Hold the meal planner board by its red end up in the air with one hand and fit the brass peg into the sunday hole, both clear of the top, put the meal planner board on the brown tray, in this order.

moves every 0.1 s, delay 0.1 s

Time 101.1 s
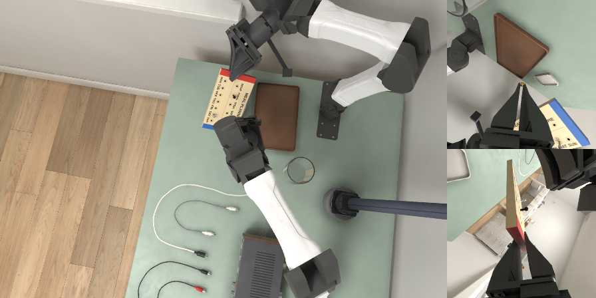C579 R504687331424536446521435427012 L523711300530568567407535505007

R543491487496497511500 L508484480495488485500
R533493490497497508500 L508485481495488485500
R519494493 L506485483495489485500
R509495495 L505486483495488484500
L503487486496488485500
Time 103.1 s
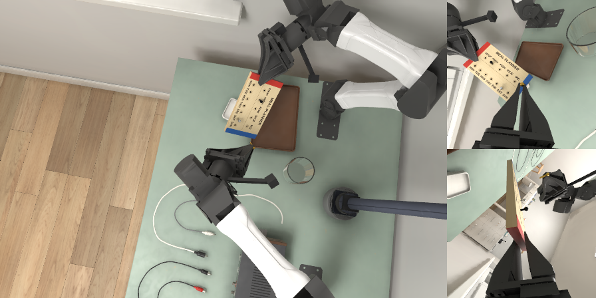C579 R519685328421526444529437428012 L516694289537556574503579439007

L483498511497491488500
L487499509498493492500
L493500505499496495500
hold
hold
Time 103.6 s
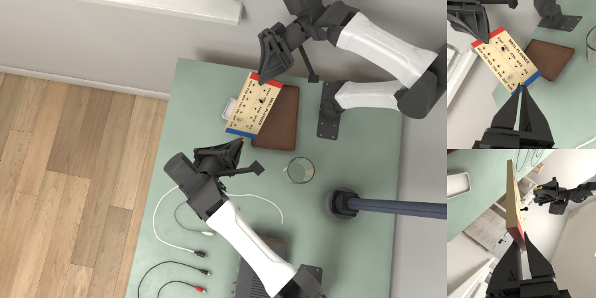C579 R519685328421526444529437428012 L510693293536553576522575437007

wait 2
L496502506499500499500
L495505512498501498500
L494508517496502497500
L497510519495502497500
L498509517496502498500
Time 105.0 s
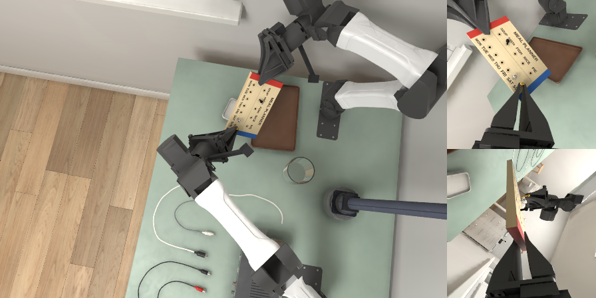C579 R519685328421526444529437428012 L508697302541556572523570432007

hold
L501505502
L501508503
L499509505
L498509507
L498507506
hold
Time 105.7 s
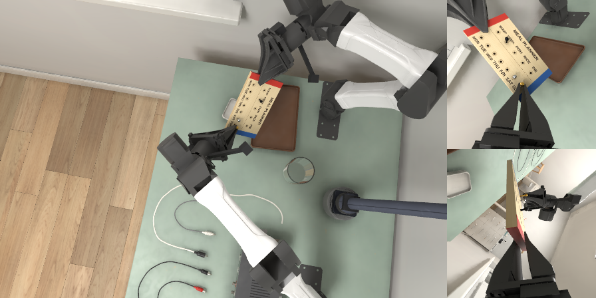C579 R519686328421527445529437428012 L507699303541556572523570432007

hold
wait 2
L499505504500500499500
R503492493496497502500 L499507506501501499500
R507487487492494502500 L496512507500500501500
R512481480487490503500 L494517508498499503500
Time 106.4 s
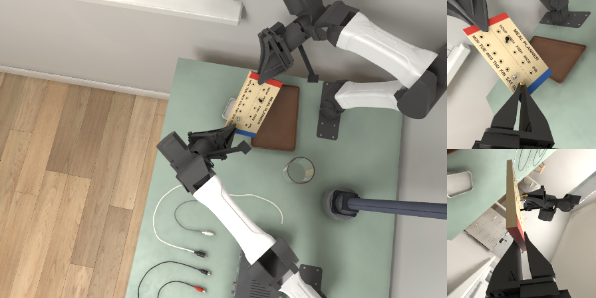C579 R519686328421527445529438427012 L507700304542555572523570432007

R517475471482487503500 L491521508497498504500
R520470465478484503500 L488524508497497505500
R520469463478483502500 L489524508
L489523507497497505500
hold
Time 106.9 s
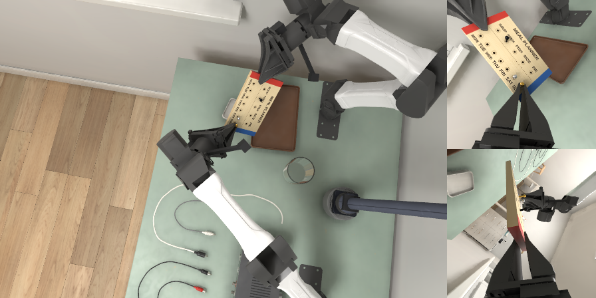C579 R519685328421526445530438428012 L507701305542556571522570432007

R522472463477484501500
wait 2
R517478470482487501500 L491519506501500503500
R514483475486490501500 L493515504505503501500
R513483476486491501500 L495514505505504501500
R513482475485490501500
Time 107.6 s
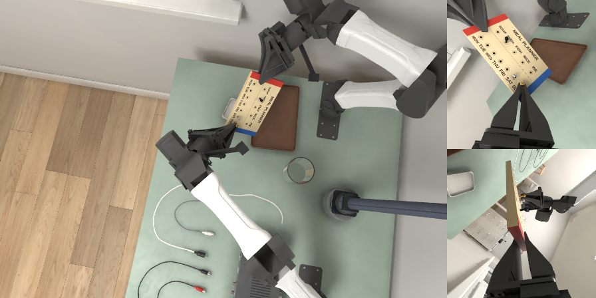C579 R520686328421527445530438427012 L507701305546551572521573435007

R513477472483488502500 L493515506499499504500
R515472469480486503500 L491518506498497506500
R518469465477484503500 L488521506
R521467463476482503500 L487523506497496507500
R521467462 L490523507
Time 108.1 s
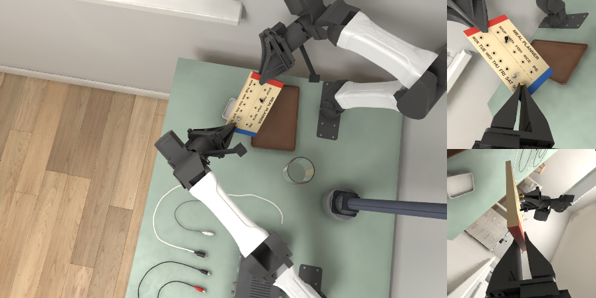C579 R520685328421526445529437428012 L507702305547550572520574436007

R522468461476482502500
R522469461
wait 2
R517477470482487501500 L491513502497496506511
R511484479488491501500 L494503498498495506512
R507490486492494501500 L497495497499495506500
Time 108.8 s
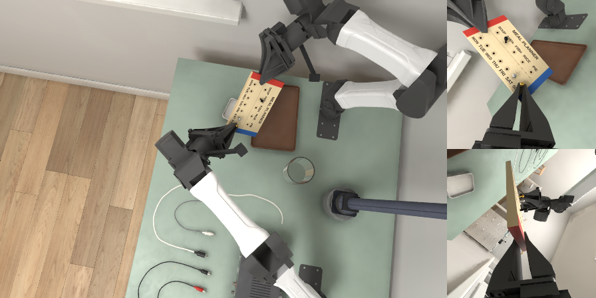C579 R520685328421526445530438428012 L507701305547550572521573435018

R504493491495497501500 L498488496
R502492493496498502500 L498488498500497505500
L497492499
hold
hold
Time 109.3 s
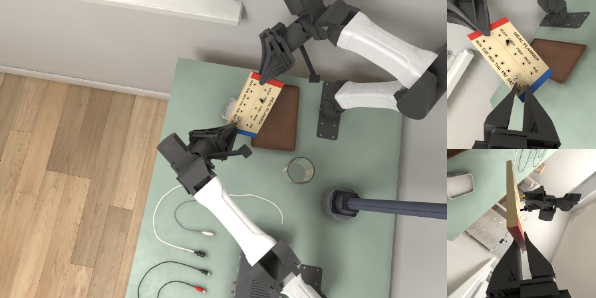C579 R520686328421527445528437428012 L507698303543552574520574436019

hold
L498504501499499502496
L498509503499499501500
L497507502
hold
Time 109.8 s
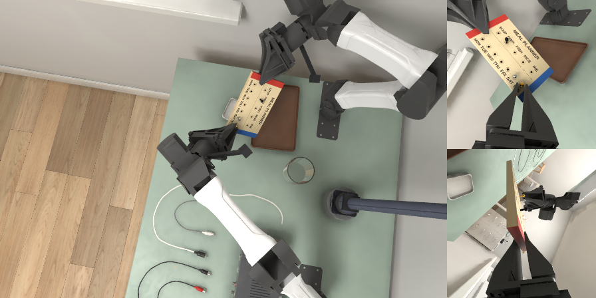C579 R520686328421527445528436428012 L507700304542553574520574436015

L498505500
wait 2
L500506501499499500497
L500507501
L499506500499500500496
hold
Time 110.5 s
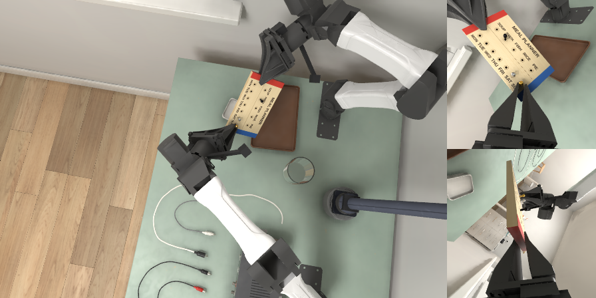C579 R520686328421528445528436428012 L507701304542552574520574436006

L501502500499500500497
hold
L502502500499500499507
hold
hold
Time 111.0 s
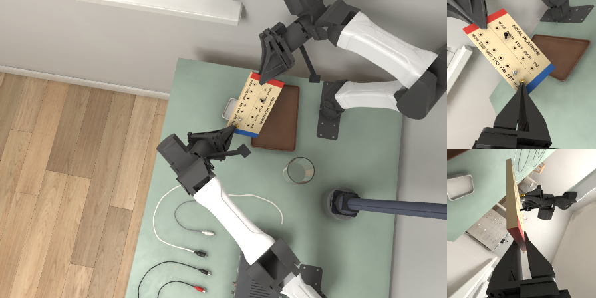C579 R520686328421528445527436428012 L507701304541553574520574436004

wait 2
L503500500500500500511
L504499500
L507498500
L509496499
L508495499
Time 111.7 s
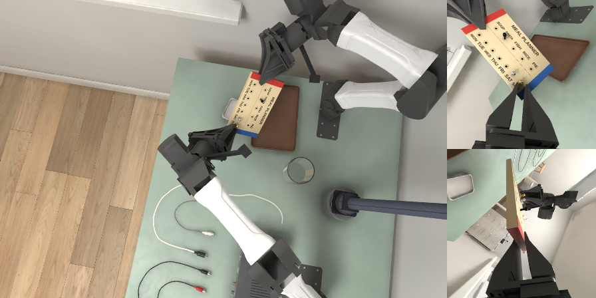C579 R520686328421528445527436428012 L507701304541553574520574436015

hold
L502497500
hold
hold
L501496500500500501497
L501495500500500501492
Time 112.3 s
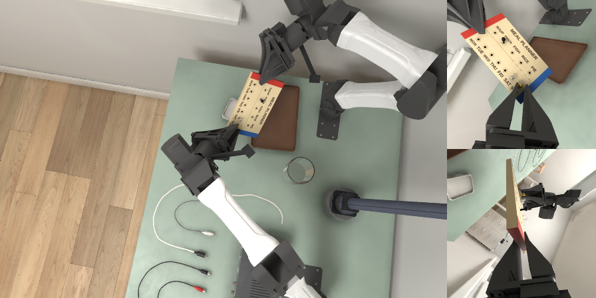C579 R520686328421528445528436428012 L509701304542553574520574436013

hold
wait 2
R504486489494494504500 L499505502499499502500
R508482482490491505500 L497512505498499503500
R512477476486489504500 L494517507497498504500
R515473471482486504500 L491523508497497505500
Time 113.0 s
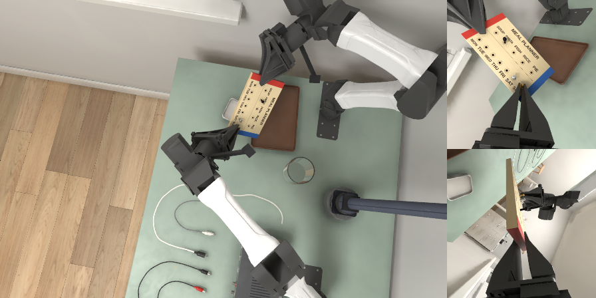C579 R520686327421526444529436429012 L509701304541553574519574436007

R518471467480484504500 L491526508496496505500
R521469464478483503500 L490528509496496505500
R521468464 L490528508
R521469464
R521470464477483502500
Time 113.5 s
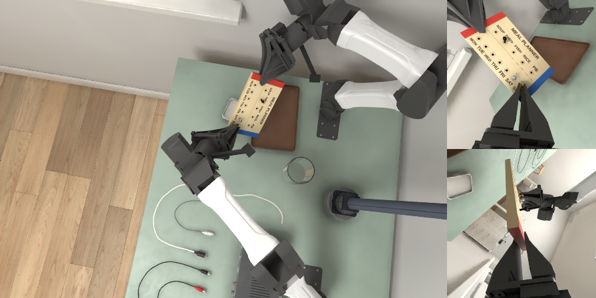C579 R520685327421525444530437429012 L509701305541553574519574436007

R522471463
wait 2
R519475468480485501500 L492523506496497505500
R515479473484487501500 L493517504497497504500
R511483479486490501500 L494513503497498502500
R507487484490494501500 L497507502498499502500
R503491491494497502500 L500500501499500501500
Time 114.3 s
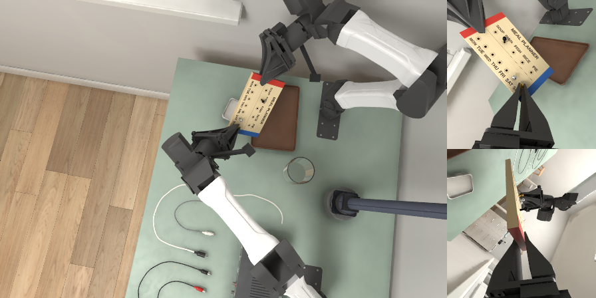C579 R520685328422527444530437428012 L509701304542553574520574436007

R499495498498500502500 L503494500501500500500
R498495500499500502500 L503494500
L503494500501501500500
R498493498
hold
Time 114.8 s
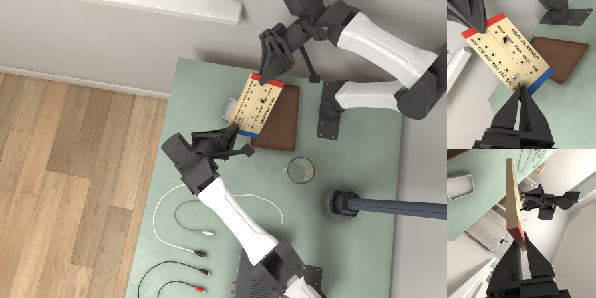C579 R520686328421528445528437428012 L509701304542553574520574435007

hold
hold
R498493498499498504500 L502495500501501500510
R499492497 L502495500501501500511
L504495500
L504493497
